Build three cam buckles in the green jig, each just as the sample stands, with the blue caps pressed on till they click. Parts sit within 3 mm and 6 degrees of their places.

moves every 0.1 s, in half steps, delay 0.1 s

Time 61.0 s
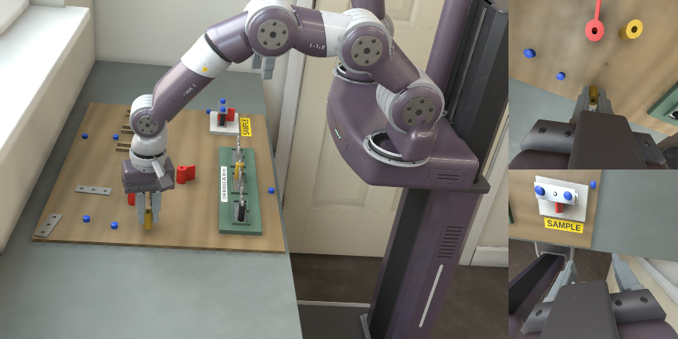C531 R521653638500600500463500593068e549536618 L462677490500600500596500529017e513574495

L510412504
L539418517500498500500
L569434533500496500500
L590462544501494498500
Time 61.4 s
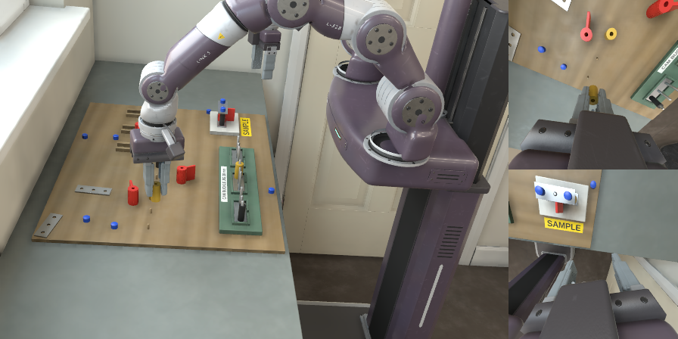C531 R521653638500600500463500593068e549536618 L468661493499600500595501530017e520561496

L602484549501494498500
L604494548501494498500
L603498547501494498500
L595500545501494498500
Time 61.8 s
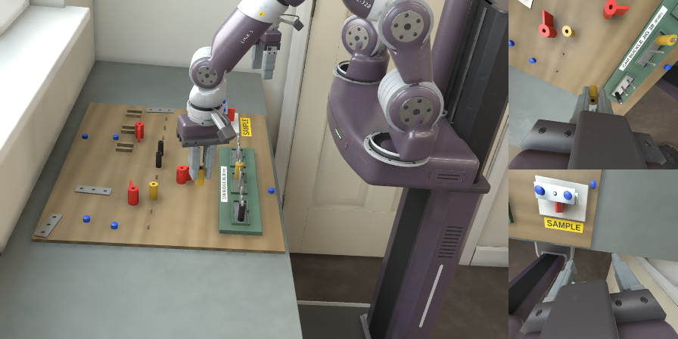C531 R521653638500600500463500593068e549536618 L490657504499600500594501534017e533548502

L585502538501494498500
L568508530
L552512523
L532512513
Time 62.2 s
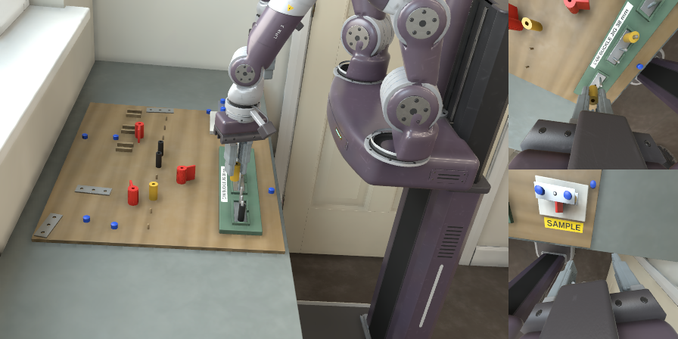C531 R521653638500600500463500593068e549536618 L506659512499600500593501537017e543543506

L516510505
L508506503
hold
hold
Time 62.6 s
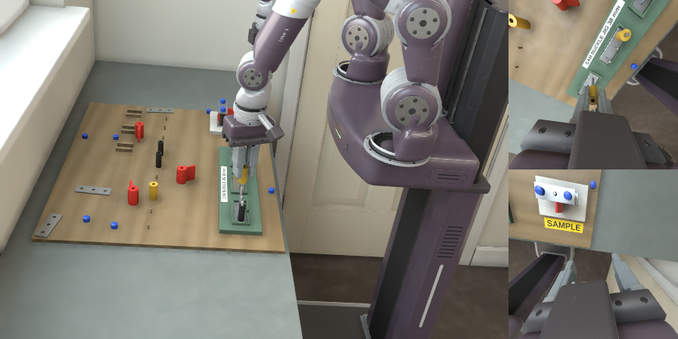C531 R521653638500600500463500593068e549536618 L509661513500600500593500537017e544544507

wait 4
L502504497500498500500
L503510495
L502512497
L502512497
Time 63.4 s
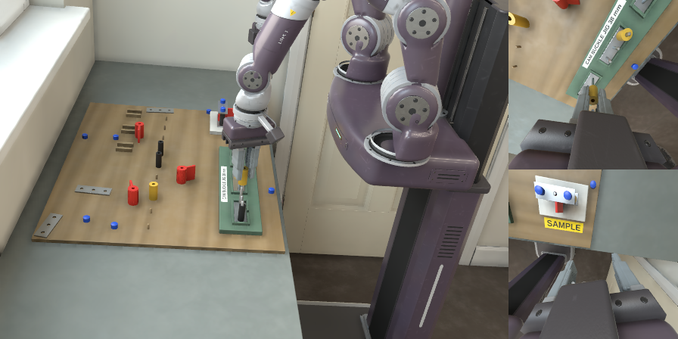C531 R521653638500600500463500593068e549536618 L509662513500600500592500538017e543544507

L502510497
L501506498
hold
hold
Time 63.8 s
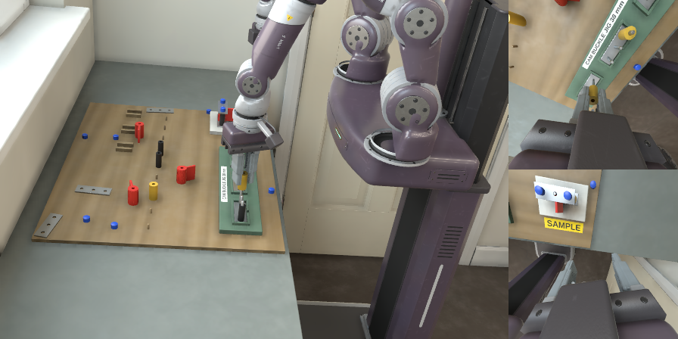C531 R521653638500600500463500593068e549536618 L509665512500600501592500538017e541546507

L503498499
hold
L503500499
L503508499
L501520498
L501530498
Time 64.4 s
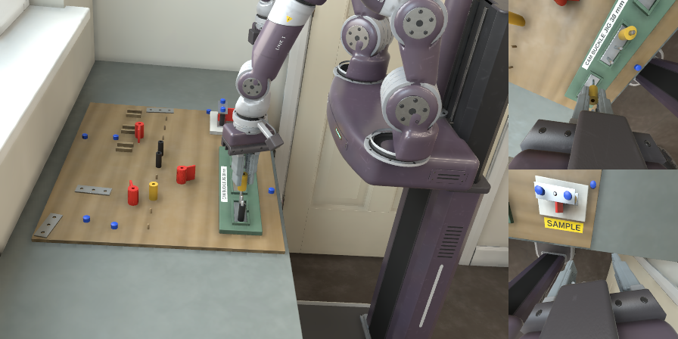C531 R521653638500600500463500593068e549536618 L509666513500600500592500538017e540547508

L501536498
L503534499
L503526499
L504516498
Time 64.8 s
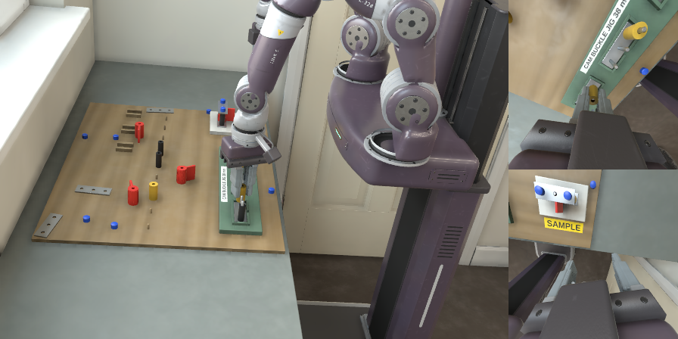C531 R521653638500600500463500593068e549536618 L509673513500600501593500538017e535552508

L504508498
L503504499
hold
L501500498
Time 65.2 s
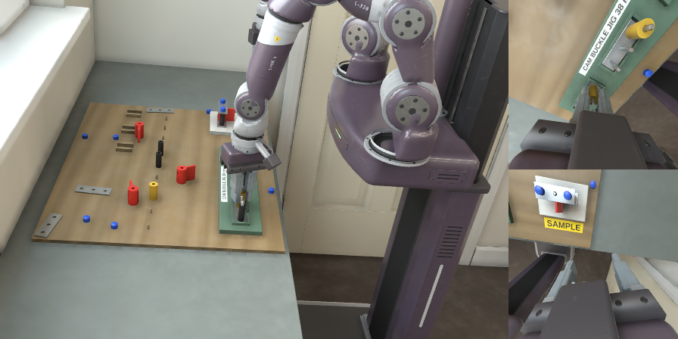C531 R521653638500600500463500593068e549536618 L509676513500600500592500538017e534554509

hold
L501500498498500499512
hold
hold
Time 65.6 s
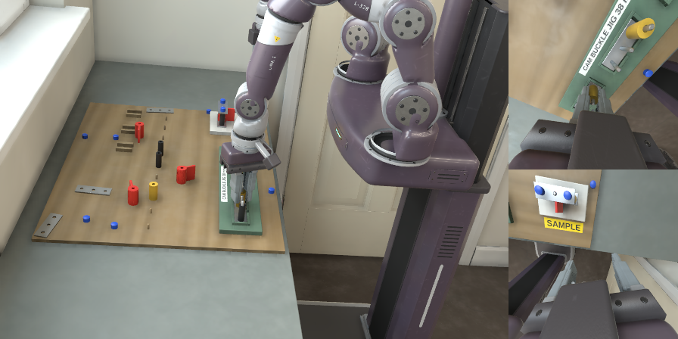C531 R521653638500600499463500593068e549536618 L509676513500600500592500538024e534554509

hold
hold
hold
L501484498502500501504
L498466499
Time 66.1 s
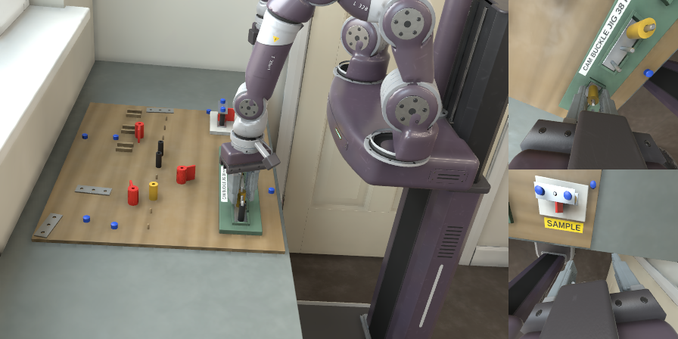C531 R521653638500600500463500593068e549536618 L509676512500600500593500538030e533554509

L485446502500506500500
L464436506500514500500
L434454508500524500500
L407478510500536500500
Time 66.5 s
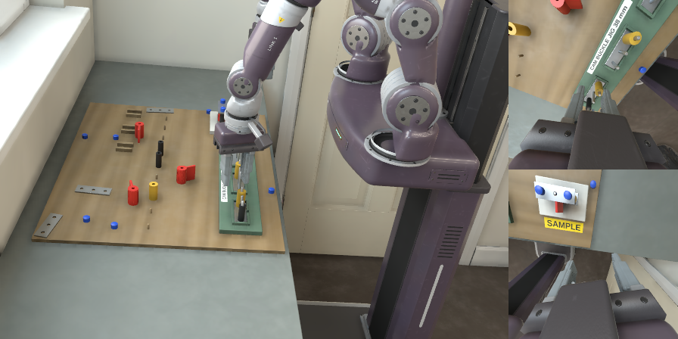C531 R521653638500600500463500593068e549536618 L503664513500600500595500531033e538548508

L392492511500542500500
L392498511500544500500
L395502510502544501500
L402506510501540503500
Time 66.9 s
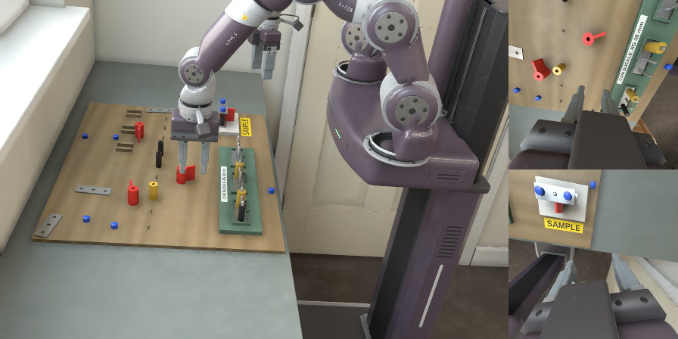C531 R521653638500600500463500593068e549536618 L479663516501600500600499500033e528554509

L417512509501532503500
L434518508501522503500
L460522504501512503500
L483520501
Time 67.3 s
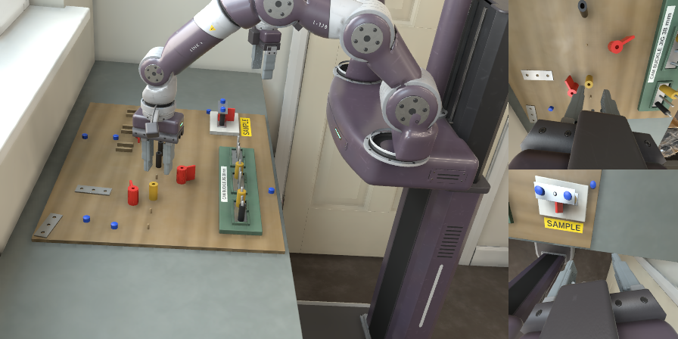C531 R521653638500600500463500593068e549536618 L462666518501600500598499479033e517566510

L497510501
L503502499
hold
hold
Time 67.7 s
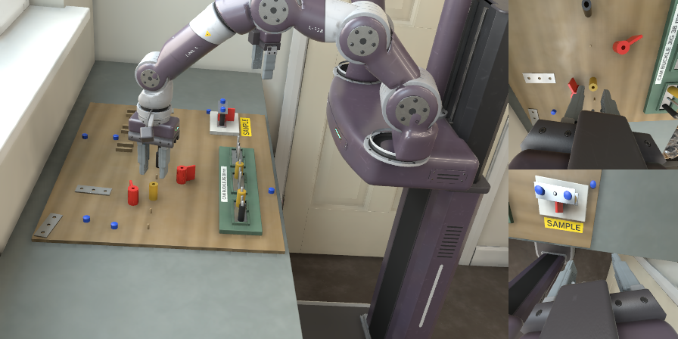C531 R521653638500600500463500593068e549536618 L461668518500600500598500478033e516569511

hold
L501514498
L503528499
L503540499499502502500
L503544499
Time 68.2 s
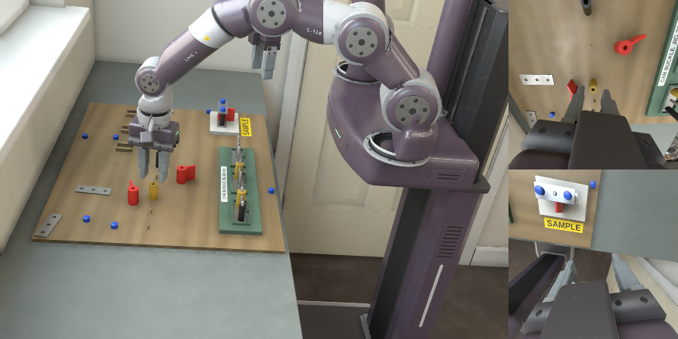C531 R521653638500600500463500593068e549536618 L461671518500600500598500478033e515571511

L501532498
L504520498
L503508499
hold
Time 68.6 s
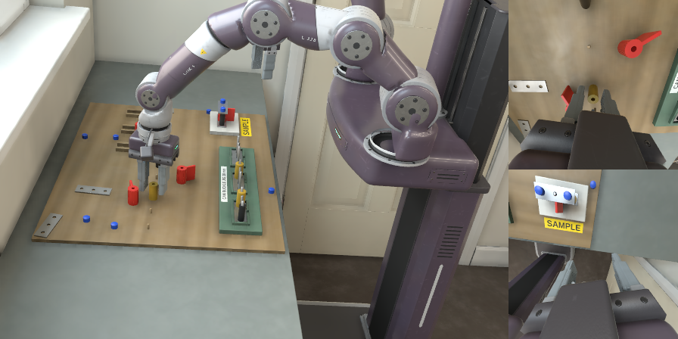C531 R521653638500600500463500593068e549536618 L461679518500600500597500477033e513575511

L501498498
hold
L501498498500500500467
L503498499
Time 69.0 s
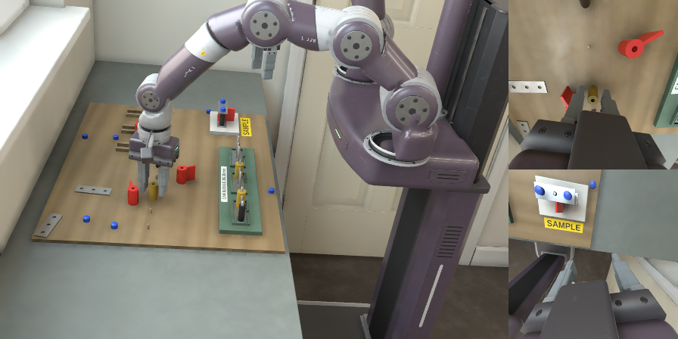C531 R521653638500600500463500593068e549536618 L461679518500600500597500477032e513576511

hold
hold
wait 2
L501482498
L501460498
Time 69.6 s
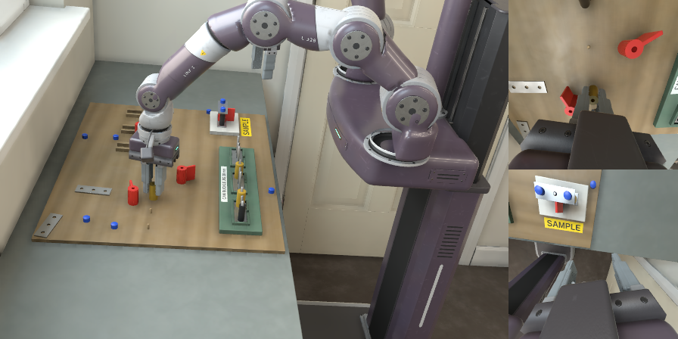C531 R521653638500600500463500593068e549536618 L461679518500600500597500477017e513576511

L504428500
L511408509501498498500
L533416537501494498500
L557440564500490500500
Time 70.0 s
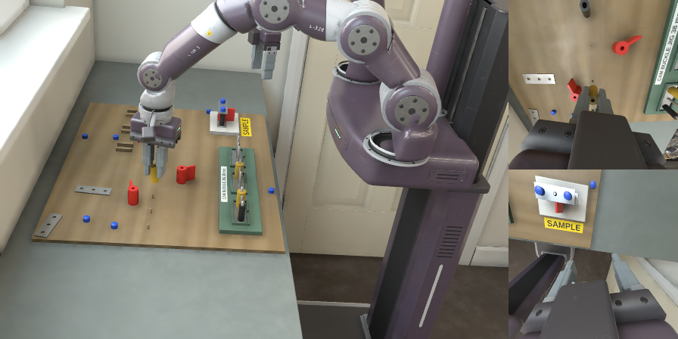C531 R521653638500600500463500593068e549536618 L462665519500600500597500478017e517566511

L571468579500488500500
L576488587501486498500
L577496588502486497500
L580498587502484497500
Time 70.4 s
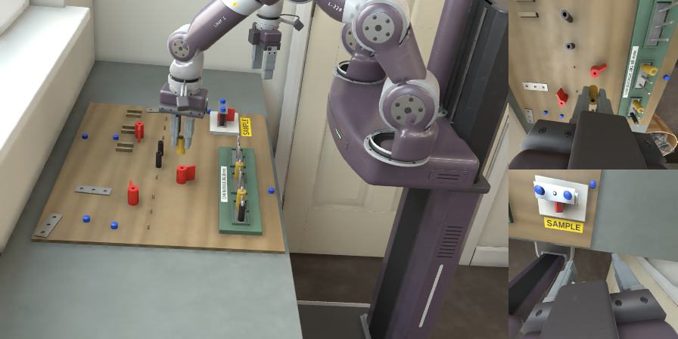C531 R521653638500600499463500593068e549536618 L476657536499600500599501486017e527556519

L580498587501484498500
L580498587501486498500
L573500580501488498500
L566502572501490498500
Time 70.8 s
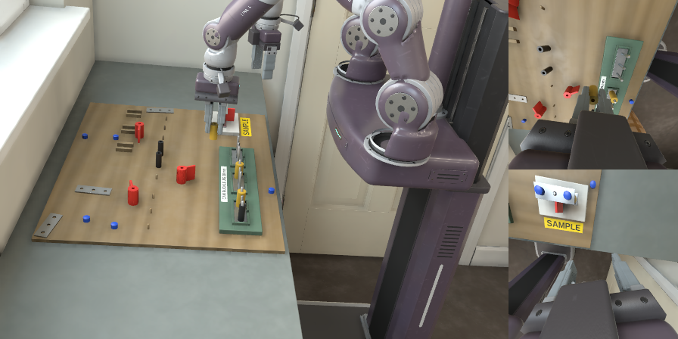C531 R521653638500600500463500593068e549536618 L493657555500600500600500498017e536552529

L555506560503492499500
L541510544
L526512526501498498500
L514512511
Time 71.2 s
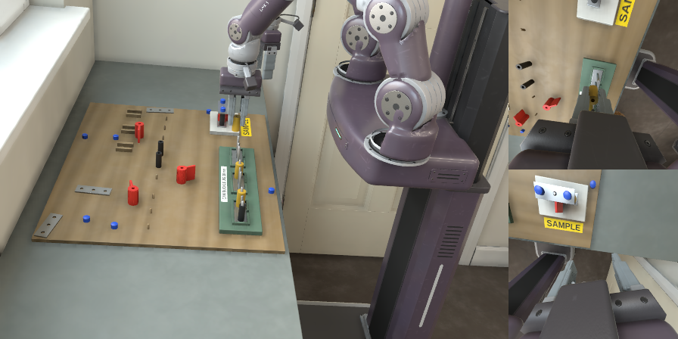C531 R521653638500600500463500593068e549536618 L505659569500600500600500503017e542552536

L507506504
hold
hold
hold
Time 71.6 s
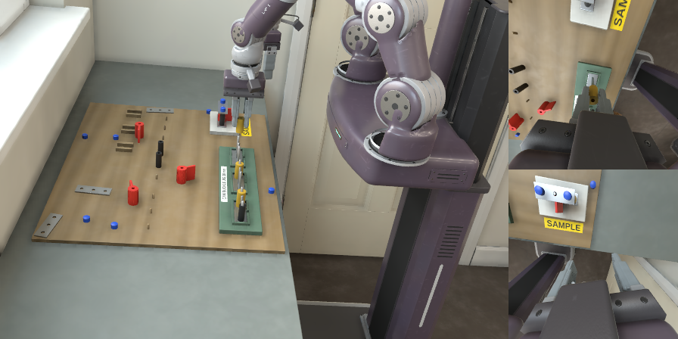C531 R521653638500600500463500593068e549536618 L507661570500600500600500504017e542554538

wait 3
L501504498
L499508497499500502500
L499512497
L501512498
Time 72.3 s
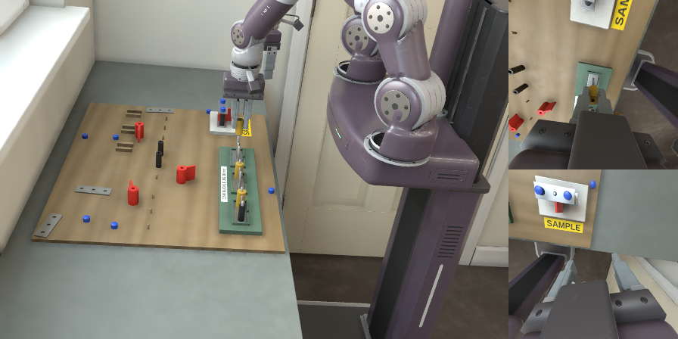C531 R521653638500600499463500593068e549536618 L506662570500600500600500504017e542554538

L501508498
L501504498
hold
hold
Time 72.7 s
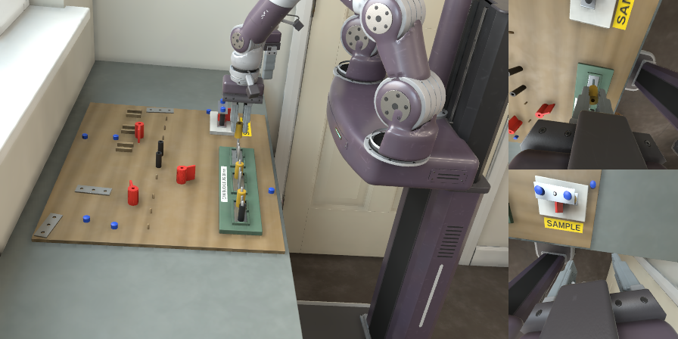C531 R521653638500600499463500593068e549536618 L506664570500600500600500504017e541556539

hold
L504508498
L504520498
L501532498
L501536498
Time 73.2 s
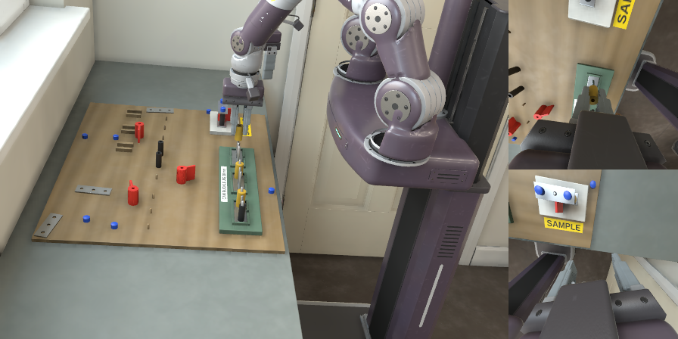C531 R521653638500600500463500593068e549536618 L506667570500600500600500504017e540557540

L501534498
L502526497
L502516497
L503508499
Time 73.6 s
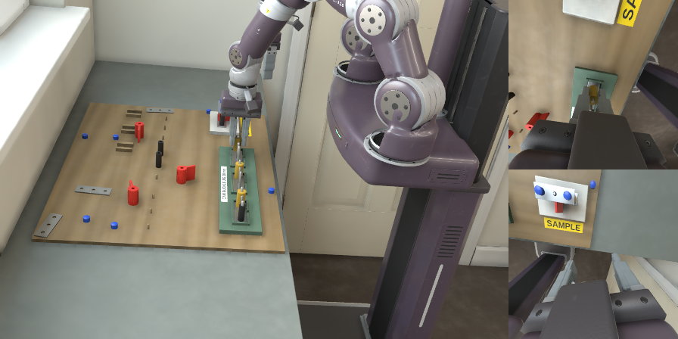C531 R521653638500600499463500593068e549536618 L506674570500600500600500504017e538562542

L503504499
hold
hold
L501498498
hold
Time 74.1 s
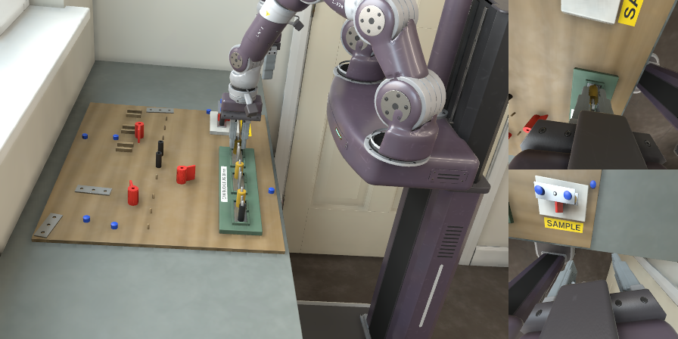C531 R521653638500600499463500593068e549536618 L506676570500600500600500504017e537563542

hold
hold
L503498499500500500512
hold
hold
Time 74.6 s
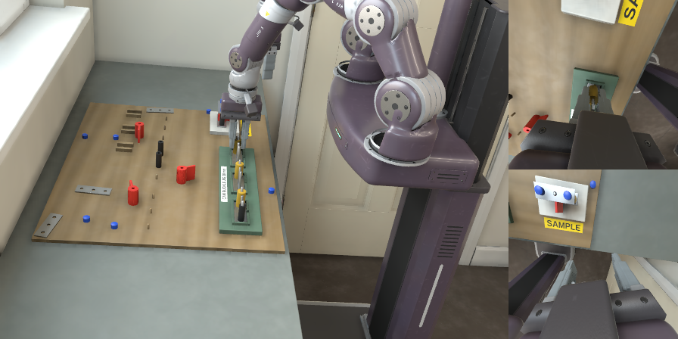C531 R521653638500600499463500593068e549536618 L506676570500600500600500504021e537563542

hold
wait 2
L502486497
L499470497502498501500
L486448496502494501500
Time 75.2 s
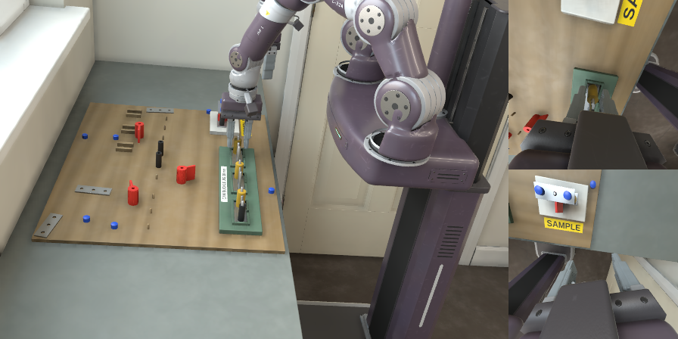C531 R521653638500600499463500593068e549536618 L506675570500600500600500504029e538562542

L466436493504490500500
L435452491509480501500
L409474488511470502500
L396490485514466504500
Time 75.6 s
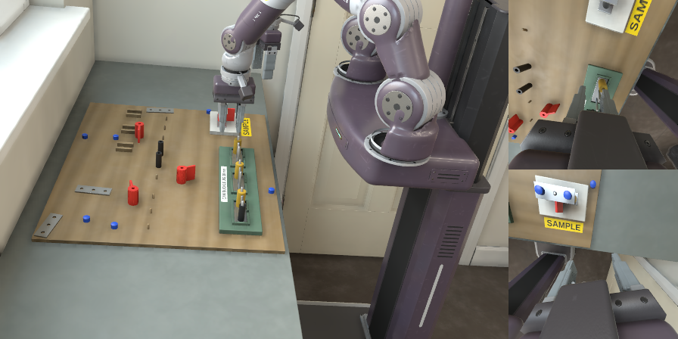C531 R521653638500600499463500593068e549536618 L498663569499600504599501513029e537557537

L395496487516462505500
L396500485515462507500
L402504487512466507500
L419510490510476506500
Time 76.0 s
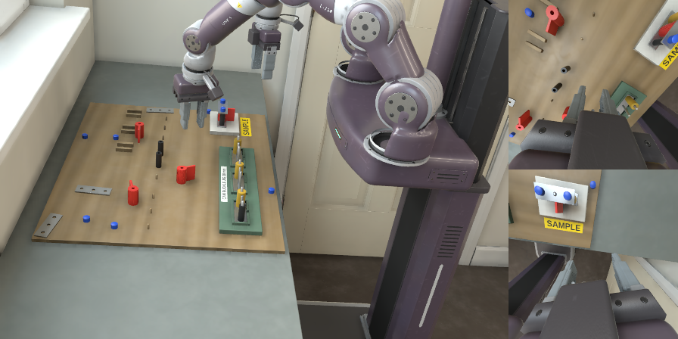C531 R521653638500600500463500593068e549536618 L475662566494599513592500540029e526564532

L439518493507484504500
L464520494502490504500
L483516497
L496510500501498503500
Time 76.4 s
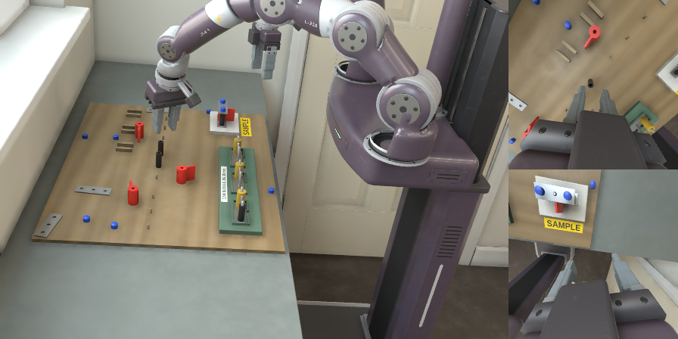C531 R521653638500600500463500593068e549536618 L461666565490598517585500552029e519572531

hold
hold
hold
hold
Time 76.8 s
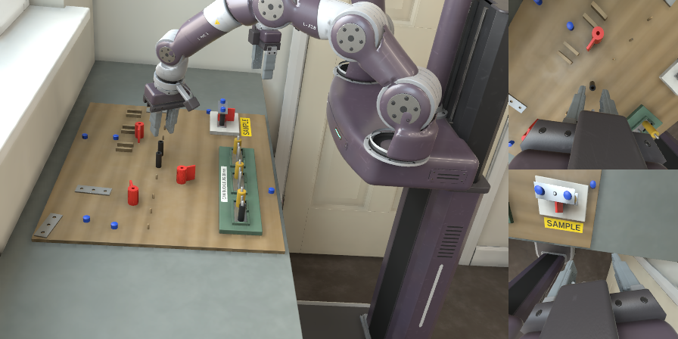C531 R521653638500600499463500593068e549536618 L460667565489598517585500553029e519573531

L501514498
L500530500
L498542503
L498546503
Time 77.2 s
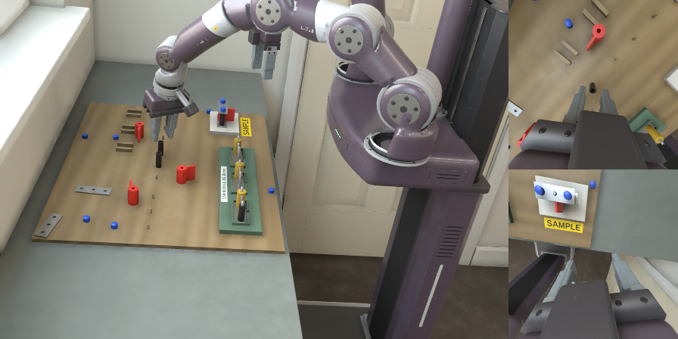C531 R521653638500600499463500593068e549536618 L459672565489598517585500553029e518576531

L499538502
L500520500502500501500
L503508499
hold
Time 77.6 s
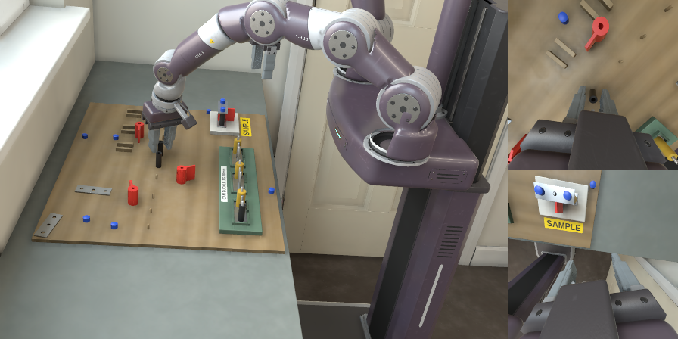C531 R521653638500600499463500593068e549536618 L459679566489598518585500553029e516582532

hold
hold
L501498498500500500471
hold
hold
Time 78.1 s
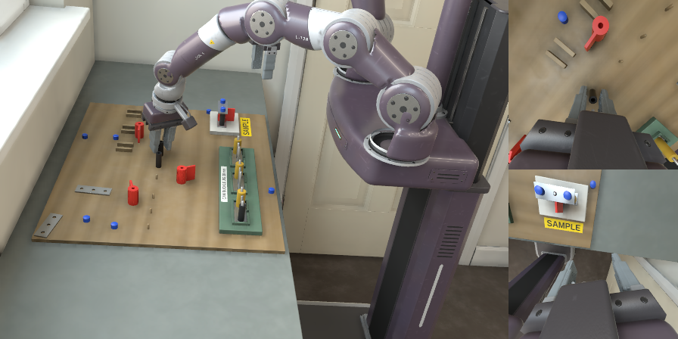C531 R521653638500600499463500593068e549536618 L459680566489598518585500553013e516582532

hold
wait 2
L501482498
L501464498
L504438498500502500500
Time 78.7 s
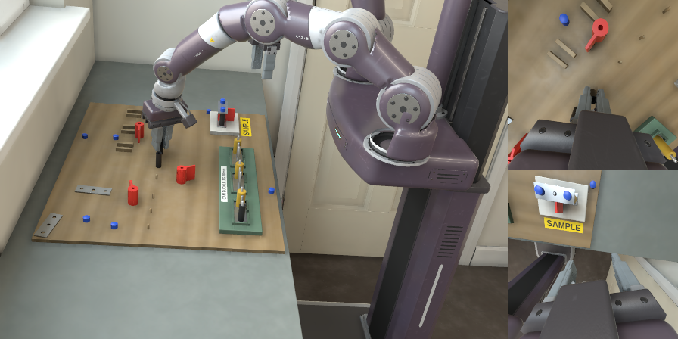C531 R521653638500600499463500593068e549536618 L459677566489598518585500553012e516581532

L508418498501504498500
L531414496501514498500
L561426493500524500500
L588454491498530499500
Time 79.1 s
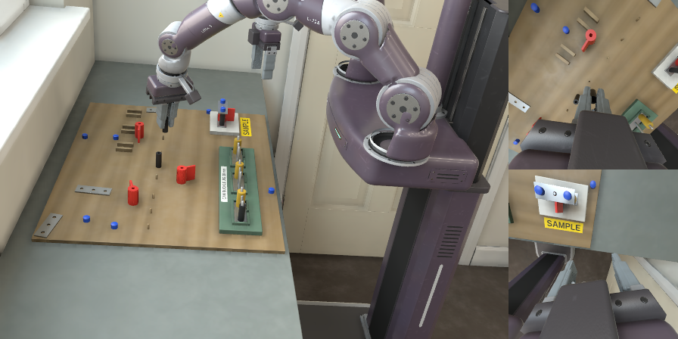C531 R521653638500600499463500593068e549536618 L463661566490598519589500546012e521569530

L603480489498534499500
L609494487501536498500
L609496487499536497500
L599496488499532497500
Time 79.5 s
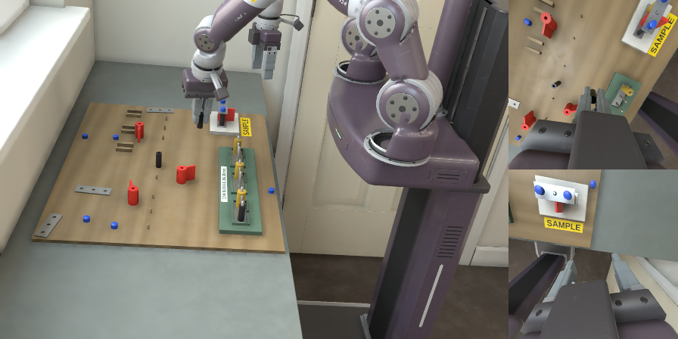C531 R521653638500600499463500593068e549536618 L485657563495598521597501522012e532555527

L586496490499526497500
L571496492500518500500
L555498494500512500500
L536498494
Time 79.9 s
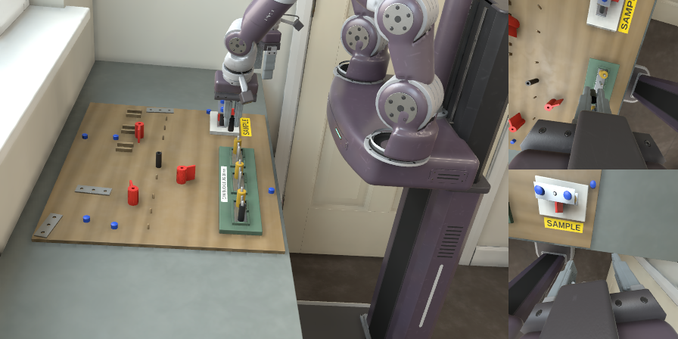C531 R521653638500600499463500593068e549536618 L503656562498598521600501505012e542549526

L522498495
L511498497
hold
hold
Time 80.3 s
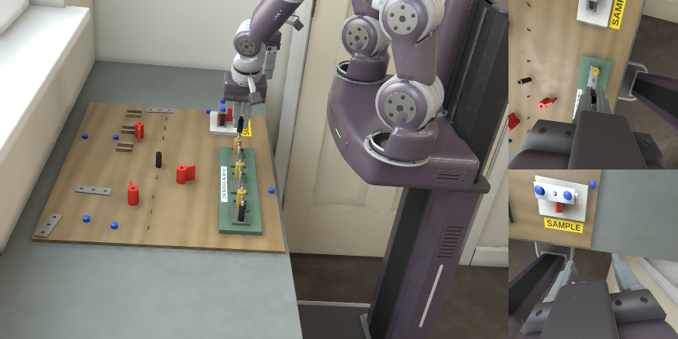C531 R521653638500600499463500593068e549536618 L507656561499598521600500504012e545547525

hold
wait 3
L503506492
L503514488
L504520486
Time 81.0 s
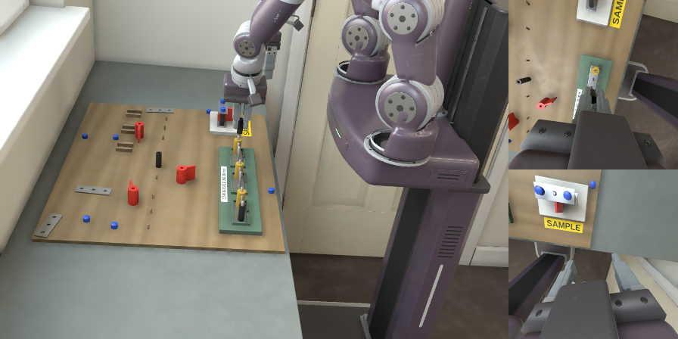C531 R521653638500600499463500593068e549536618 L507657561499598521600500504012e545547525

L504524486
L503524488
L505522489499500502500
L504516493
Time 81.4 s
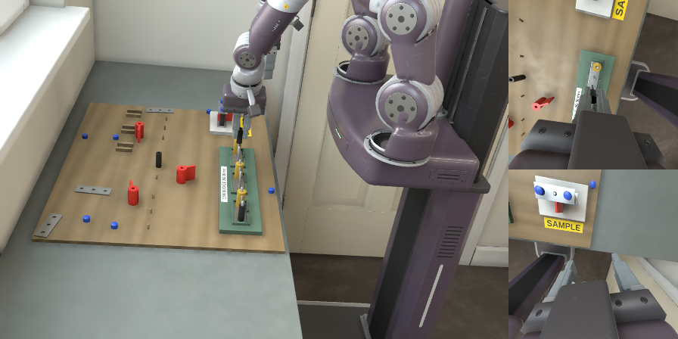C531 R521653638500600499463500593068e549536618 L507663558499598521600500504012e542550525

L502510497
hold
hold
hold
L501508498
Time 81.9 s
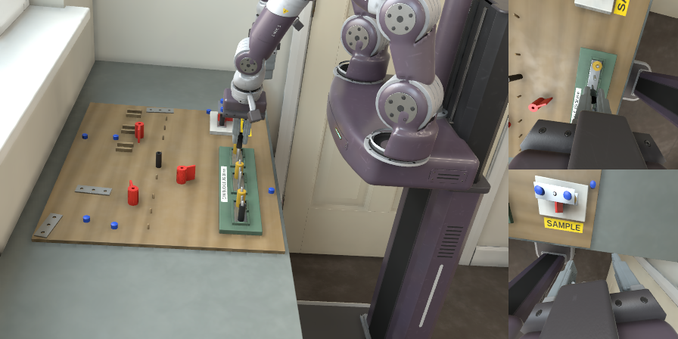C531 R521653638500600499463500593068e549536618 L507665558499598521600500504012e542551526

L501520498
L501530498
L502536497
L502534497
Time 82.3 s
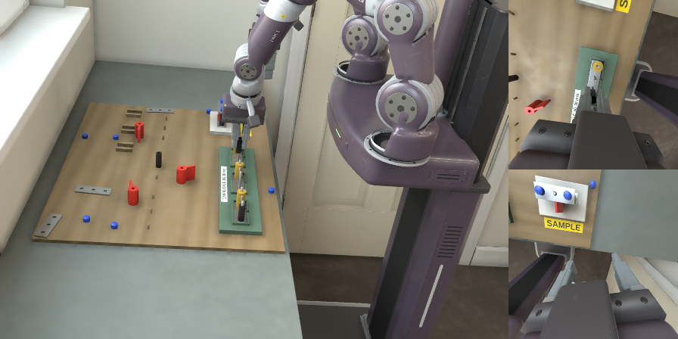C531 R521653638500600499463500593068e549536618 L507669558499598521600500504012e540555527

L501528498
L501518498
L502510497
hold
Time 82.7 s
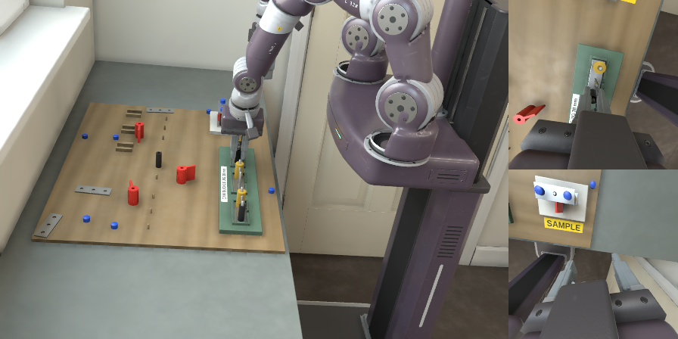C531 R521653638500600499463500593068e549536618 L507676558499598521600500504012e537559528

hold
L503500499500500500512
hold
hold
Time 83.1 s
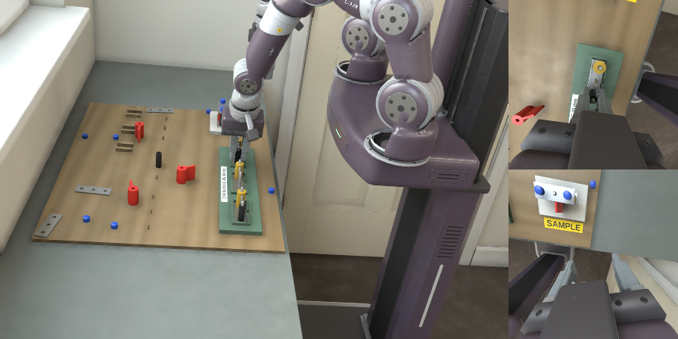C531 R521653638500600499463500593068e549536618 L507676558499598521600500504024e537560528

hold
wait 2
L502484497500500500504
L499466497
L488446497500496500500
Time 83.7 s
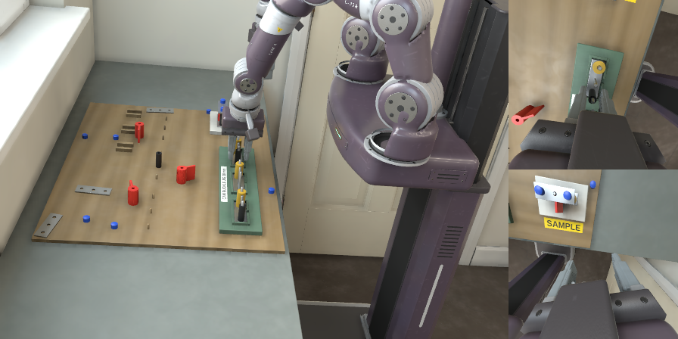C531 R521653638500600499463500593068e549536618 L507675558499598521600500504028e538559528

L470432495500490500500
L439448488501480498500
L409474484501472498500
L394490481500466500500
